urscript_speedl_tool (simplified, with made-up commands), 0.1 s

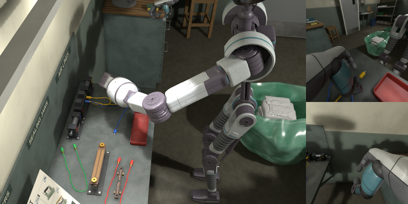R 90 1133 1991, -17 90 -41, -92 0 39, 11, tips 24 36 134, 26 81 135, 9 54 93. L -30 1429 1525, 38 90 -21, -48 0 -88, 14, tips 24 -34 133, 26 -82 135, 9 -54 93. Base. Camera 1464, 4 68 73, 100 -5 0

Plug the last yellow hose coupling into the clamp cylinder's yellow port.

right: speedl(in_tool([0.000, 0.000, 0.000, 0.00, 0.00, 0.00]), a=5)
right: rq_move(231)
right: set_thumb([0.000, 0.000, 0.000])
right: set_index([0.000, 0.000, 0.000])
right: set_middle([0.000, 0.000, 0.000])
left: speedl(in_tool([0.016, -0.027, 0.090, 0.00, 0.00, 0.00]), a=5)
left: rq_move(225)
left: set_thumb([0.000, 0.000, 0.000])
left: set_index([0.000, 0.000, 0.000])
left: set_middle([0.000, 0.000, 0.000])
set_base([0.000, 0.000, 0.00])
